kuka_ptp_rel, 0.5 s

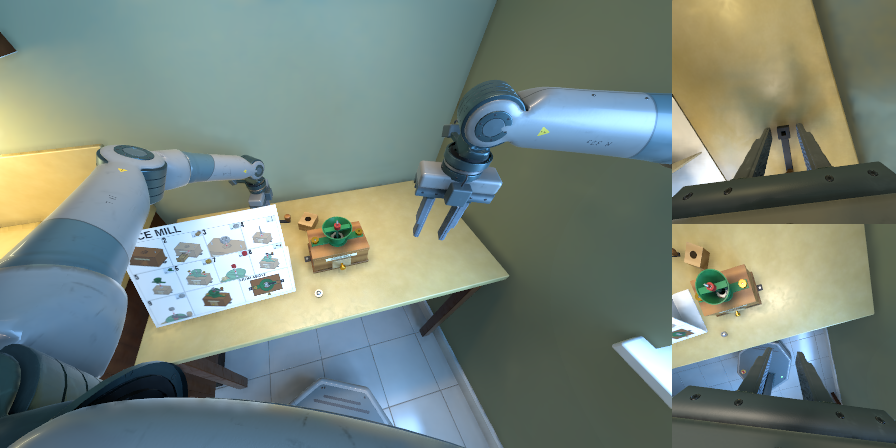R joints 102 37 -92 123 -80 89 -94, 488 -139 321, 0 0 -100, 0 -100 0, 44. L joints 82 37 -117 59 -78 59 -59, 714 406 16, 0 0 -100, 98 19 0, 45. Torso joints 812. Base. Camera 134 14 714, 65 11 -75, 17 -99 0

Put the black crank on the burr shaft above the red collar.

L: PTP_REL {A1 0.15, A2 0.08, A3 0.10, A4 0.03, A5 0.16, A6 0.30, A7 -0.16}
L: GRIP(0.3)
